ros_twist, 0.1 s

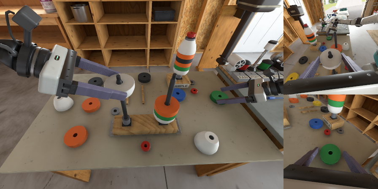R 579 -450 33, 42 58 -70, 81 -59 0, 107. L 401 70 269, 26 -79 -55, -95 -31 0, 89. Base. Head 0 46. Camera 150 0 489, 69 0 -72, 0 -100 0

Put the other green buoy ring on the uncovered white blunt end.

right_twist: {linear: {x: 0.008, y: 0.007, z: -0.033}, angular: {x: 0.00, y: 0.00, z: 0.00}}
right_gripper: {position: 0.107}
left_twist: {linear: {x: 0.001, y: -0.001, z: -0.211}, angular: {x: 0.00, y: 0.00, z: 0.00}}
left_gripper: {position: 0.076}
cmd_vel: {linear: {x: 0.000, y: 0.000}, angular: {z: 0.00}}
head: {pan: 0.00, tilt: 0.00}
